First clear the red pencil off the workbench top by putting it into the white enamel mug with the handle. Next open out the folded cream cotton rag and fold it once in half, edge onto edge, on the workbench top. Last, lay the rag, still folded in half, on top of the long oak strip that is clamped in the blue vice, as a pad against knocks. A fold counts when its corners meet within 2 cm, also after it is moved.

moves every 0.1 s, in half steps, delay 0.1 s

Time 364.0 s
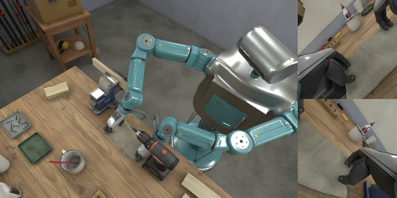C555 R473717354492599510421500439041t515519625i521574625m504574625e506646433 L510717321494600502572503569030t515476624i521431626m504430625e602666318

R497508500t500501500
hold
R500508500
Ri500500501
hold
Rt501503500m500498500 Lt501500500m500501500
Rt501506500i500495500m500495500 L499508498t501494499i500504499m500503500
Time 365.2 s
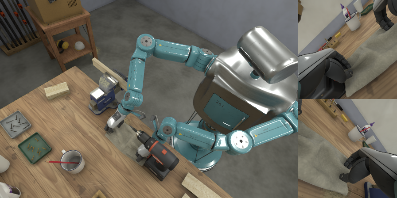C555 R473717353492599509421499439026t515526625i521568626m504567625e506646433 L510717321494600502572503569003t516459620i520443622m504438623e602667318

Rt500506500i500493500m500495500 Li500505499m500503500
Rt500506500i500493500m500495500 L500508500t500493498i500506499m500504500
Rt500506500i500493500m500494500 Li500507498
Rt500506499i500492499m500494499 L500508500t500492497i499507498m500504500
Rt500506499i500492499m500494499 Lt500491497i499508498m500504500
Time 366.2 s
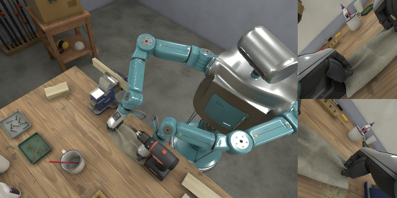C555 R473716353492599509421499439001t515538625i521556626m504552626e506646433 L510717321494600502572503569000t517459622i521444624m504445623e602667318

Rt501514495i499490497m501495497 Li499510497
Rt502521492i499484495m501492496 Lm501502500
Rt502524490i499484493m501491495 Lt501488496
R500508503 Li500510496m500503500
Ri498486494 Lt501487495m500503499
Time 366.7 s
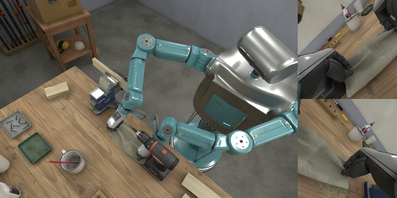C555 R473716353492599509421499439000t515538625i522552626m504553626e506646433 L510717321494600502572503569000t517459622i521445625m505445623e602667318

Li499511496
Lt500486495m500503499
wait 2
R498500504 L502504503i500512496m500503499
R501492507 L506498508
R507476515 L514490522m500504498
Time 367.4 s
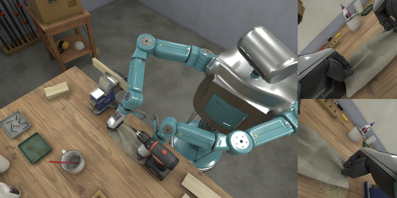C555 R473716353493599509421500439000t515539625i522552626m504552626e506646433 L510717321494600502572503569000t516459623i521444625m504446624e602667318

R514462522 L523480536t501485494i499513495
R517458525 L525474539
R516464521 L521476534
R509478511 L513486520
hold
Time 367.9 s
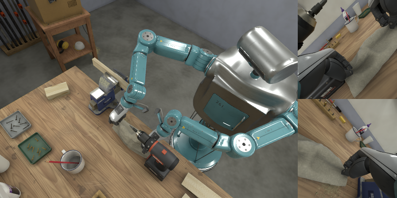C555 R476708358493599509421500439000t515539625i522552626m504552626e508644441 L515712329494600502572503569000t517459623i522445625m504448623e603666315

hold
hold
hold
R504486505 L504492505501502502500
R508468507 L509482511504502505500
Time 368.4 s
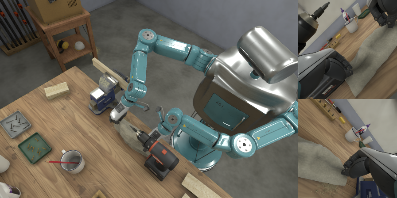C555 R477707359493599509421500439000t515539625i522552626m504552626e508644441 L516712330494600502572503569000t517459623i522445625m504448623e603666314

R513450510500500497500 L515472516505502506500e509480475
R515440513 L517468522506502508500e510472474
R518430517500500497500 L518462524507504509500e512470470
R522424518e512480521 L521456527510504513500e514472469
R526422520500500497500e512480521 L522454528510504513500e515468471
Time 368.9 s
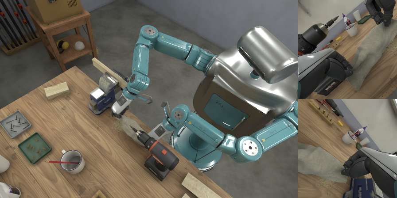C555 R480694362494599509421501439000t515539625i522552626m504552626e510641446 L519704334488599507573504568000t517459623i522445625m504448623e606661308

R527420522e510480520 L523452530510506513500e515470473
R527422525 L523448530510506513500m501502500e518464474
R528426526 L525446529513506513500e519460472
R529428531502498499500 L526442533514508515500e520454474
R528430539503498500500 L524438537514510515500m500503499e519440482
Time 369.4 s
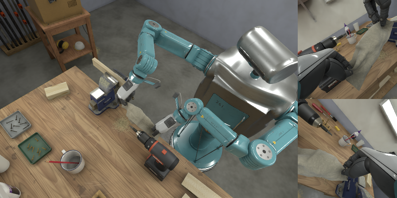C555 R487673368495599509421502439000t515539625i522552626m504552626e513637451 L525691342476596517576508565000t517459623i522445625m504448623e610652301

R519436551504498505500 L513438543514508512500e512442496
R509444561505498506500 L502444549513508510500e503446510
R499452567508498507500 L489452554513508510500e496458518
R491456570509498508500 L479454554513508510500t501484494e491460527
R480464572507496509500 L470462556513510510500e486468534
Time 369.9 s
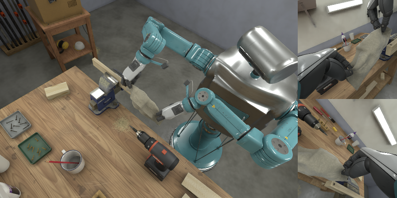C555 R491657382491599512422501437000t515539625i522552626m504552626e516637459 L527676355467590530579509560000t517459623i522445625m504449624e612638301

R468476570506496508500 L461472558514512515500i498513495e483490531
R455502563502496503500 L453494554515514516500
R449526552500494500500 L452514545515516519500
R452542542498494497500 L454532536512516519500i500514494
R460546533496494495500 L462536529508516517500
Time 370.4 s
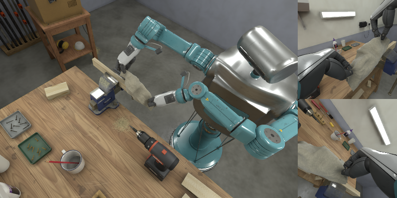C555 R482654399486598515425499434000t515539625i522552626m504552626e520646467 L516671369461580545585512552000t516458623i520444626m504449624e607638308

R470542526498496497500 L474532522504512512500
R479534519499496498500 L483524513505508509500
R490518510497498500500 L491514507m500503499
R497506502
R500500500500500500500
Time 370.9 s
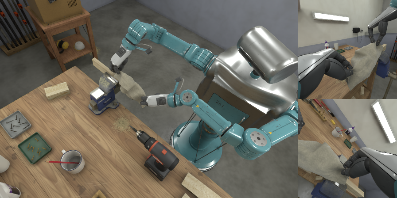C555 R475664405488599512428499431000t515539625i522552626m504552626e523655472 L509678375458574553588518544000t517459623i522445625m504449624e605648310

hold
hold
hold
hold
R498492494
R497482490
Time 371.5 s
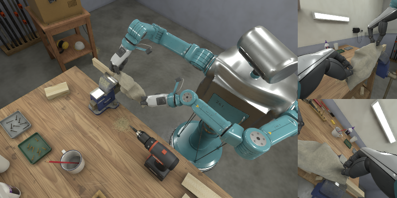C555 R475664405488599512428499431000t515539625i522552626m504552626e523655472 L509678375458574552588518545000t517459623i522445625m504449624e604648310

R492480486
R492482486
R493490491
hold
R500500500
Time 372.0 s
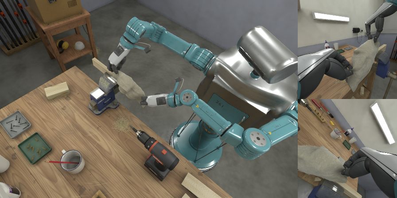C555 R473660402488599512428499431000t515539625i522552626m504552626e521650469 L509678375458574552588518545000t517459623i522445625m504449624e605648310

hold
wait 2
R493500491
R485500481
R482500473
R485504474
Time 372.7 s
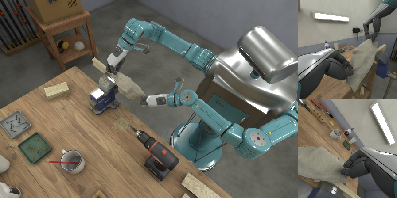C555 R471660400488599512428499431000t515539625i522552626m504552626e520649468 L509678375458574552588518545000t517459623i522445625m504449624e605648310

R489512483
R494518492
R496514498
hold
hold
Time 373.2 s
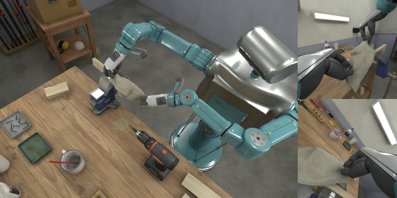C555 R469662397488599512428499431000t515539625i522552626m504552626e519647466 L509678375458574552588518545000t517459623i522445625m504449624e605648310

hold
R507504509
R512506519
R516504528
R520504532
R520504532
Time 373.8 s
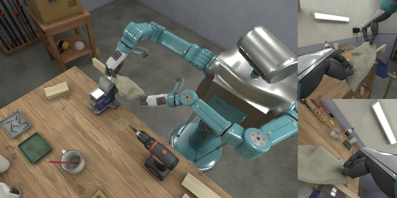C555 R471663400488599512428499431000t515539625i522552626m504552626e520650469 L509678375458574553588518545000t517459623i522445625m504449624e605648310

R518506529
R510512520
R501516512
R498512504
hold
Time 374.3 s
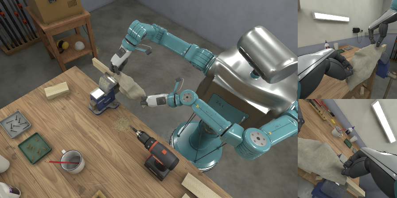C555 R474666406488599512428499431000t515539625i522552626m504552626e524656473 L509678375458574552588518545000t517459623i522445625m504449624e605648310

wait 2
Lt500487495i498511496m500501499
Lt499500499i499500499m500492501
Lt499515501i499487500m500482502
Lt499520501i500483500m500484501
Lt499519501i500484500m500486500
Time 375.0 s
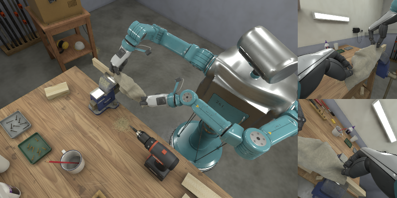C555 R474666406488599512428499431000t515539625i522552626m504552626e524656473 L509678375458574552588518545005t516461623i521443625m504441625e604648310

Lt499509500i500493500m500493500
Lt500503500
hold
hold
hold
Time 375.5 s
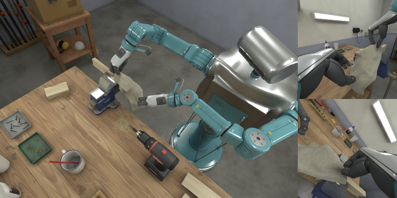C555 R474666406488599512428499431000t515539625i522552626m504552626e524656473 L509678375458574553588518545036t515479624i521428625m504428625e605648310

hold
hold
hold
hold
hold
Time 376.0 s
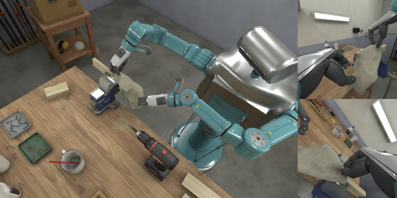C555 R474666406488599512428499431000t515539625i522552626m504552626e524656473 L509678375458574553588518545037t515479624i521428625m504428625e605648310

hold
hold
hold
R483500513499502498500
R467500526
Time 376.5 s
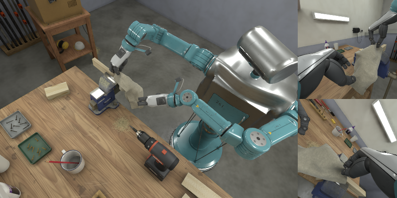C555 R474666406488599512428499431000t515539625i522552626m504552626e524656473 L509678375458574552588518545037t515479624i521428625m504428625e605648310

R460500533498504497500
R462500532
R462500532499504498500
R462500532499504498500
R460500533498504497500
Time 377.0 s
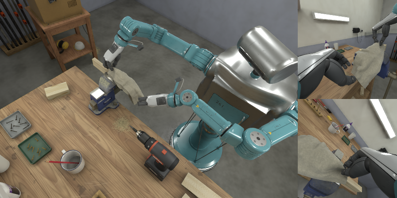C555 R465666414491599510426500433000t515539625i522552626m504552626e524656474 L509678375458574553588518545037t515479624i521428625m504428625e605648310

R465500530
R478500520
hold
hold
hold
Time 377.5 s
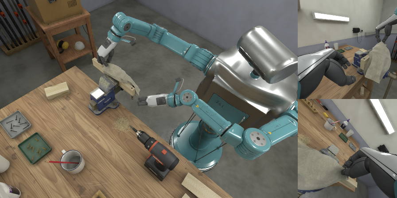C555 R458666420492599509425500434000t515539625i522552626m504552626e524655473 L509678375458574552588518545037t515479624i521428625m504428625e605648310

R500500500500502500500
hold
hold
hold
hold
